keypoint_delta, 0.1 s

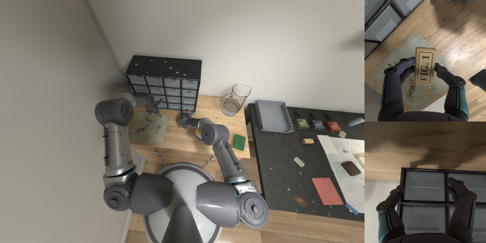R 36 710 451, 9 64 76, -99 10 3, 65, tips 0 -38 96, 8 38 97, -8 38 97. L -140 647 398, 21 97 16, 62 0 -78, 23, tips 0 17 95, 8 -18 96, -8 -18 96. Camera 1559, 0 88 47, 100 0 0

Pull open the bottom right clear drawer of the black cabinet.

R502503516503500501494501501t500500500i500500501m500500501 L500500500490500511509500488t500486495i500510497m500510497
